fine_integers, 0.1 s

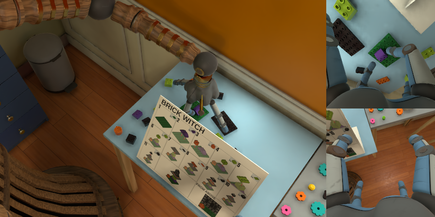R 645 -417 236, 49 9 -87, -36 -89 -29, 195, tips 0 -110 179, 109 0 179, 0 109 179, -109 0 179. L 734 175 38, 0 0 -100, -89 -46 0, 52, tips 0 36 179, 146 0 158, 0 -36 179, -145 0 158. Base. Camera 460 -470 1198, 10 50 -86, 97 -22 -2
64549,-41692,23631,-27825,6327,-6915,19540,0,-10957,17893,10938,2,17899,0,10937,17900,-10939,2,17899,73389,17535,3790,-26774,16362,41,5211,0,3584,17899,14578,20,15778,-5,-3587,17881,-14533,2,15789,0,0,0

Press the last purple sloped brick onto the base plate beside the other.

64543,-41693,23629,-27840,6324,-6923,19540,0,-10955,17894,10935,2,17900,0,10935,17900,-10935,2,17900,72957,18248,6394,-26780,16364,50,5243,0,3630,17863,14561,21,15795,-5,-3631,17872,-14543,2,15790,3,-5,-1
